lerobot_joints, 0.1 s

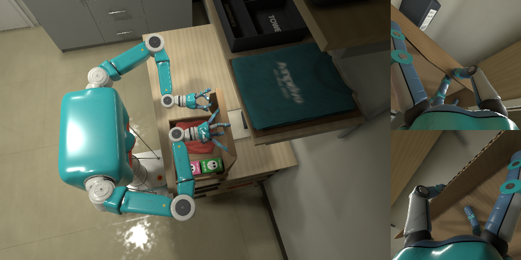R joints 87 42 -70 116 -2 -94 -91, 583 -99 336, 100 -4 8, 8 0 -100, 53, tips 0 -32 123, 98 0 106, 0 34 122, -98 0 106. L joints 91 49 -94 123 -7 -84 21, 563 108 228, 99 -15 -1, 15 99 -1, 0, tips 0 -3 116, 98 0 106, 0 -12 123, -98 0 106. Torso joints 370. Base. Camera 376 -457 1226, 7 39 -92, 98 -19 0
{"right_j1.pos": 87.0, "right_j2.pos": 41.9, "right_j3.pos": -69.9, "right_j4.pos": 115.9, "right_j5.pos": -2.1, "right_j6.pos": -93.5, "right_j7.pos": -91.4, "right_grip.pos": 42, "right_thumb_x.pos": 0.0, "right_thumb_y.pos": -32.1, "right_thumb_z.pos": 123.4, "right_index_x.pos": 98.0, "right_index_y.pos": 0.0, "right_index_z.pos": 106.4, "right_middle_x.pos": 0.0, "right_middle_y.pos": 34.4, "right_middle_z.pos": 122.2, "right_ring_x.pos": -98.4, "right_ring_y.pos": 0.0, "right_ring_z.pos": 106.3, "left_j1.pos": 91.1, "left_j2.pos": 49.0, "left_j3.pos": -94.4, "left_j4.pos": 123.0, "left_j5.pos": -6.9, "left_j6.pos": -84.2, "left_j7.pos": 21.3, "left_grip.pos": 0, "left_thumb_x.pos": 0.0, "left_thumb_y.pos": -2.5, "left_thumb_z.pos": 115.9, "left_index_x.pos": 98.1, "left_index_y.pos": 0.0, "left_index_z.pos": 106.5, "left_middle_x.pos": 0.0, "left_middle_y.pos": -12.3, "left_middle_z.pos": 123.0, "left_ring_x.pos": -98.2, "left_ring_y.pos": 0.0, "left_ring_z.pos": 106.3, "t1.pos": 369.9, "forward.pos": 0.0, "left.pos": 0.0, "turn_left.pos": 0.0}

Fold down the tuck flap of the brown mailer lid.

{"right_j1.pos": 85.7, "right_j2.pos": 41.6, "right_j3.pos": -73.0, "right_j4.pos": 116.1, "right_j5.pos": -9.5, "right_j6.pos": -93.8, "right_j7.pos": -89.3, "right_grip.pos": 59, "right_thumb_x.pos": 0.0, "right_thumb_y.pos": -43.1, "right_thumb_z.pos": 126.4, "right_index_x.pos": 98.2, "right_index_y.pos": 0.0, "right_index_z.pos": 106.2, "right_middle_x.pos": 0.0, "right_middle_y.pos": 47.4, "right_middle_z.pos": 123.2, "right_ring_x.pos": -98.1, "right_ring_y.pos": 0.0, "right_ring_z.pos": 105.7, "left_j1.pos": 91.1, "left_j2.pos": 48.9, "left_j3.pos": -94.4, "left_j4.pos": 122.9, "left_j5.pos": -6.7, "left_j6.pos": -84.3, "left_j7.pos": 21.3, "left_grip.pos": 0, "left_thumb_x.pos": 0.0, "left_thumb_y.pos": -15.9, "left_thumb_z.pos": 104.5, "left_index_x.pos": 98.2, "left_index_y.pos": 0.0, "left_index_z.pos": 106.4, "left_middle_x.pos": 0.0, "left_middle_y.pos": 8.3, "left_middle_z.pos": 110.8, "left_ring_x.pos": -98.1, "left_ring_y.pos": 0.0, "left_ring_z.pos": 106.4, "t1.pos": 369.8, "forward.pos": 0.0, "left.pos": 0.0, "turn_left.pos": 0.0}
